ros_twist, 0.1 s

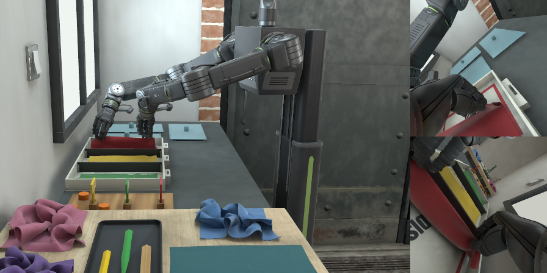R 639 -149 65, 33 12 -94, 14 97 18, 0, tips 15 33 104, 17 48 105, 5 41 107, -10 39 102, -23 40 92. L 464 -128 72, 0 -2 -100, 4 100 -2, 0, tips 11 -35 105, 20 -42 105, 3 -43 106, -11 -38 102, -23 -40 92. Base. Camera 705 1534 501, -26 -93 -25, -96 26 3

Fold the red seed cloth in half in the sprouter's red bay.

right_twist: {linear: {x: -0.003, y: -0.034, z: -0.025}, angular: {x: 0.12, y: -0.02, z: 0.00}}
right_gripper: {position: 0.000}
right_thumb: {thumb_x: 0.000, thumb_y: 0.000, thumb_z: 0.000}
right_index: {index_x: 0.000, index_y: 0.000, index_z: 0.000}
right_middle: {middle_x: 0.000, middle_y: 0.000, middle_z: 0.000}
right_ring: {ring_x: 0.000, ring_y: 0.000, ring_z: 0.000}
right_little: {little_x: 0.000, little_y: 0.000, little_z: 0.000}
left_twist: {linear: {x: 0.002, y: -0.041, z: -0.042}, angular: {x: 0.00, y: 0.00, z: 0.00}}
left_gripper: {position: 0.000}
left_thumb: {thumb_x: 0.000, thumb_y: 0.000, thumb_z: 0.000}
left_index: {index_x: 0.000, index_y: 0.000, index_z: 0.000}
left_middle: {middle_x: 0.000, middle_y: 0.000, middle_z: 0.000}
left_ring: {ring_x: 0.000, ring_y: 0.000, ring_z: 0.000}
left_little: {little_x: 0.000, little_y: 0.000, little_z: 0.000}
cmd_vel: {linear: {x: 0.000, y: 0.000}, angular: {z: 0.00}}
